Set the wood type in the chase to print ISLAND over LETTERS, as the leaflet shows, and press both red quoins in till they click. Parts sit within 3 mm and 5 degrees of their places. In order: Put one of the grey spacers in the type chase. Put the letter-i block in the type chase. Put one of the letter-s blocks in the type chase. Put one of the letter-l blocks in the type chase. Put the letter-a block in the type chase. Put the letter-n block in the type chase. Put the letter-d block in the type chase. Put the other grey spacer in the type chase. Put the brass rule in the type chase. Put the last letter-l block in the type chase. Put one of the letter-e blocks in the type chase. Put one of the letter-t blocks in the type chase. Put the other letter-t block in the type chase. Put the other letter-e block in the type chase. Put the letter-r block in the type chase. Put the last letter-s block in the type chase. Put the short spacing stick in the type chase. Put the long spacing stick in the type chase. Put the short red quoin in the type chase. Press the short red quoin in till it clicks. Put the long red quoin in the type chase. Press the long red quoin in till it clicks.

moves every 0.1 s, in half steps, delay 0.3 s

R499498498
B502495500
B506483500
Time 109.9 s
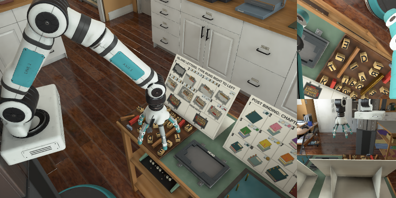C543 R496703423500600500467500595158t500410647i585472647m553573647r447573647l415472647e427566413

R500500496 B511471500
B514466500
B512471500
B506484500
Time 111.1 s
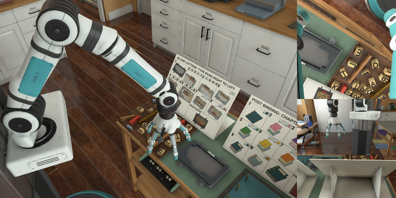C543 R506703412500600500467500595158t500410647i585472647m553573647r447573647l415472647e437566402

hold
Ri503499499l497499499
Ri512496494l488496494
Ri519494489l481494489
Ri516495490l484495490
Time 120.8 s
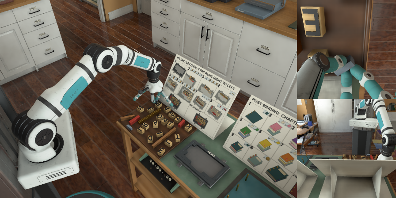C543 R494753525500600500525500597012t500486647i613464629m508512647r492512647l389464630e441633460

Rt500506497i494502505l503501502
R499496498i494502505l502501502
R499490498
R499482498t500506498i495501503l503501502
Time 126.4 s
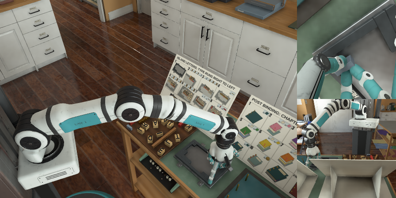C543 R565750411500600500434500575010t500488647i600468640m508511648r492511647l400467639e474642402

R497498499
hold
Rt500505497m499496498r501496498
Rt500502499m500499499r500499499
Rt500499500m500501500r500501500
Rm501501500r499501500
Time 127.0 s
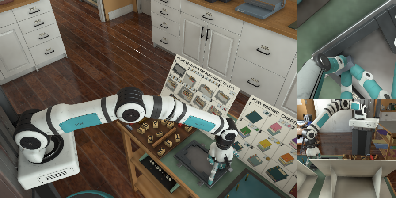C543 R565751411500600500434500575010t500488647i600468640m508511648r492511647l400467639e474643402

Rt500499500
Rm501501500r499501500
Rt500497500m502502500r498502500
Rt500496500i504499497m503504500r497504500l496499497
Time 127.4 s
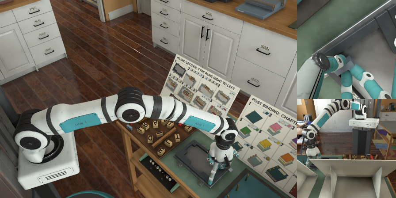C543 R565751411500600500434500575013t500486648i600468640m508512648r492512648l400467639e474643402

Rt500497499i509497494m502503499r498502499l492497494
Ri510497492m501501499l491497494
Ri508497493l493498495
Ri505498495l495499496
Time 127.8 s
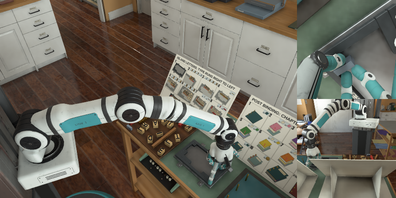C543 R565751411500600500434500575018t500483648i600468639m510514647r490514647l400467639e474643402

R497498499497500499500i503499497
R497496499489500490500i502499498l496499496
R496496502478502481500
R495494504472502477500
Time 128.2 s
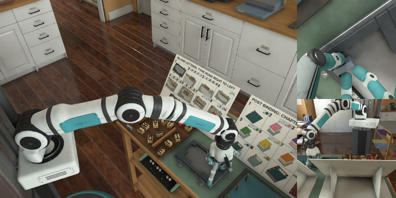C543 R565751411500600500434500575021t500482647i610464632m511515646r489515646l390464632e474643402

R497498503474500477500
R505502498482498484500
R512504492492500493500
R512502488497500497500
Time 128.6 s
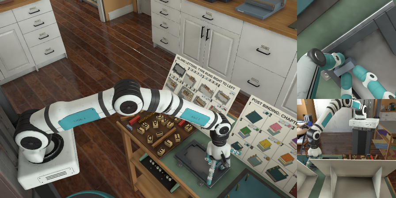C543 R565751410511598486436518574021t500482647i612463629m511515646r489515646l390464632e472636407

R508500488
R507498490
R504498494r499500501
hold
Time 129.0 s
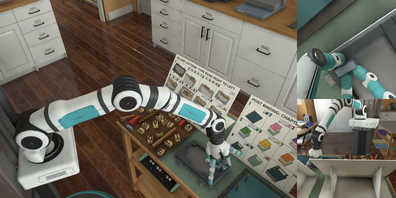C543 R567752409518596478437529572020t500482647i612463629m511515646r490515646l390464632e471636409

hold
R496496500r498501501
R495492502
R494472505
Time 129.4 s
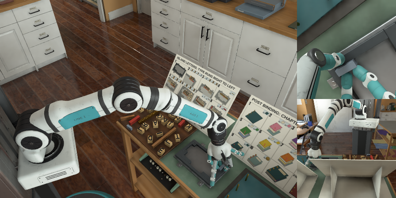C543 R569752408519596478437529572020t500482647i612463629m511515646r490515646l390464632e472637408

R492454506
R485458511502502499500r500500499
R473476519503504501500
R456484533506506504500
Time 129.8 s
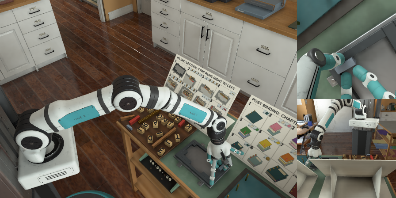C543 R568751408519596478437529572021t500482647i612463629m511515646r489515647l390464632e471634408

R435486547509510505500
R413488561511512504500
R398492575511514506500
R389494581512516508500
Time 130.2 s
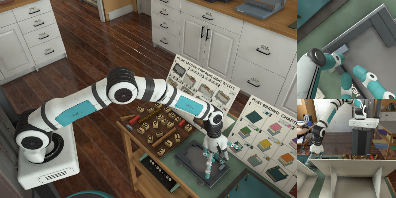C543 R562743413517596480439527574021t500482647i612463629m511515646r489515646l390464632e468626410

R390496582512516508500
R391498580512516508500
R391500580513516509500
R391502580513516509500
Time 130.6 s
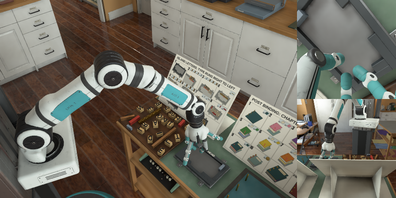C543 R541741429512598486446518582021t500482647i612463629m511515646r489515646l390464632e459613416

R393504579511516510500
R408508568510514508500
R425510553508510507500
R448512536507508506500
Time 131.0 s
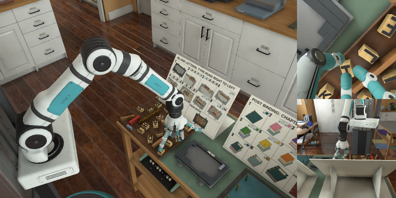C543 R517742447506600494456508589021t500482647i612463629m511515646r489515646l390464632e450605423

R469512523
R483508510503502503500
hold
hold
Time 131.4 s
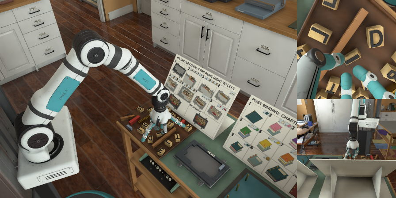C543 R501744460501600499464501593021t500482647i612463629m511515646r489515646l390464632e444602428

R501498497500500500500
hold
R499498498
R499500498
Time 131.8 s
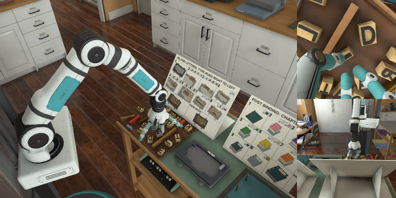C543 R498745462500600500464500593021t500482647i612463629m511515646r489515646l390464632e444603429

R499512498
R502524499
R501528497
R501526497
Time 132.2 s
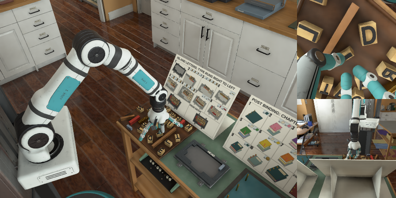C543 R499746462500600500464500593021t500482647i612463629m511515646r489515646l390464632e444603429

R498520496
R499510498
R499504498
hold
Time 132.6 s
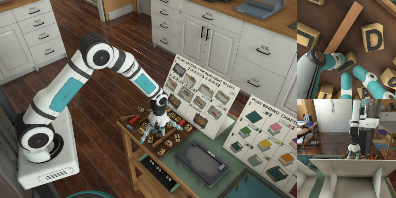C543 R499752462499600500464500593021t500482647i612463629m511515646r489515646l390464632e447607430

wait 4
R498498496
hold
hold
hold
Rt500503500m498498500r502498500l497499497
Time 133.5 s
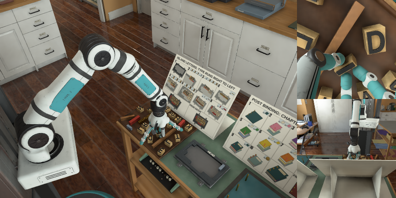C543 R499753462500600500464500593021t500482647i612463629m511515646r489515646l390464632e448608431

Rt500505500m497496500r503497500
Rt500505500r503497500
Rt500505500m497496500r503496500
Rt500500499m500499500r503496500
Rt500503498i499501501m499498498r501498499l499499499
R499494498i498501503r500499498l501500500
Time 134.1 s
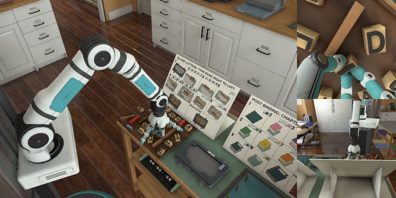C543 R499753462500600500464500593015t500485647i612463629m509513647r491513646l389464631e448608431

R499486498i497501503m499498499l501500501
R499474498i496501504l502501501
R498460496i495502504l504501503
R506458493
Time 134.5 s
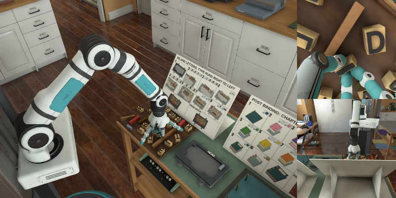C543 R499753462500600500464500593013t500486647i612464630m508512646r492512647l390464632e448608431

R515468484500498500500
R532480474500496500500i499500501l502501502
R548484461500492500500
R568486447500488500500
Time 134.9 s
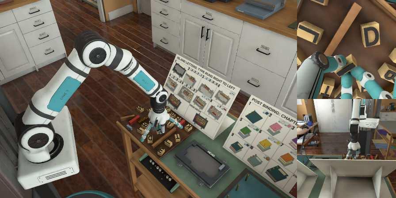C543 R500746461500600500464500593013t500486647i606466635m508512647r492513646l393465634e445603429

R586488433500486500500
R597490423500486500500
R599492423500484500500
R600494424499484498500
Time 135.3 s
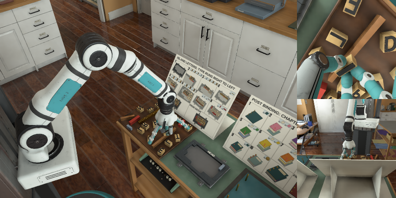C543 R510742453500600500459500591013t500486647i605466636m508512647r492513646l395466636e448604424

R600496424499484498500
R597498423499484498500
R597502423499484498500m500497499r499498500
R590504431499486498500
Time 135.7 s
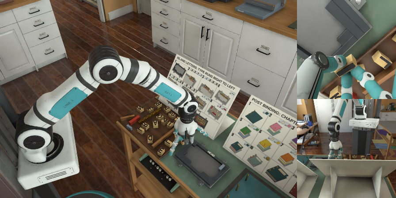C543 R532741437499600500448500586013t500486647i605466636m508512647r492513646l395466636e458612415

R575506442502488499500
R555508456501490497500
R537510470499494498500
R521508484
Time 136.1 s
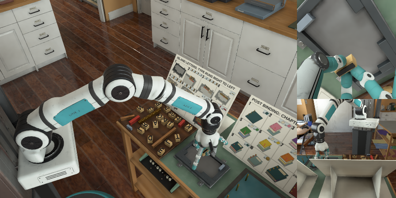C543 R553742421499600500439500579013t500486647i605466636m508512647r491512646l395466636e468625407

R507504492
R499500498
hold
hold
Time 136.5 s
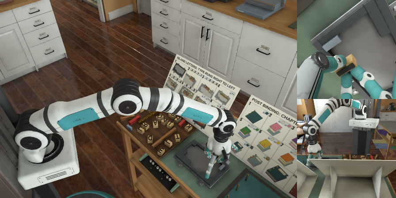C543 R563744414499600500435500576013t500486647i605466636m508512647r491512646l395466636e472636404

hold
hold
R498498501
hold
R498498501
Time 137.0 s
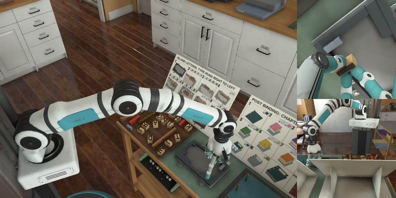C543 R563744414500600500435500576013t500486647i605466636m508512647r491512646l395466636e472636404

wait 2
R497512499
R497528499
R499530498
R500524500
R500514500
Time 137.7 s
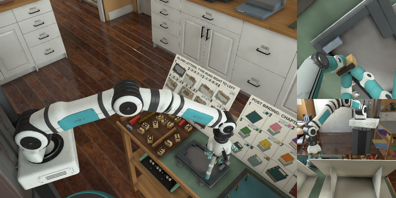C543 R563745414500600500435500576013t500486647i605466636m508512647r491512646l395466636e472636404

R498510501
hold
hold
hold
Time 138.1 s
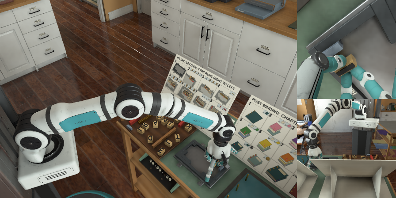C543 R563751414500600500435500576013t500486647i605466636m508512647r491512646l395466636e473641404

Rt500502499r501499499
Rt500501500m500499500r500499500
Rt500499500m500501500r499500500
Rr499501500
Rt500499500m501501500r499501500
Rt500499500r499501500
Rt500497500m503503500r498503500
Rt500496500i501500499l499500499
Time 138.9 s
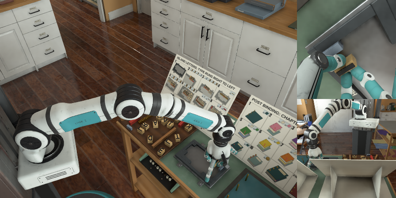C543 R563752414500600500435500576015t500485647i605466636m508513647r491513647l395466636e474641404

Ri504499496l495498496
Ri506498495l494498495
R497498499498500496500
R497496499484500485500
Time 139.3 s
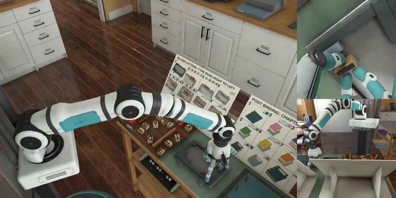C543 R563752414500600500435500576021t500482647i605466636m511515647r489515646l395466636e474641404

R494494501469500475500t500498500
R493494503462500469500t500499500
R495494504463498466500i501500499l496499496
R501496497473498475500
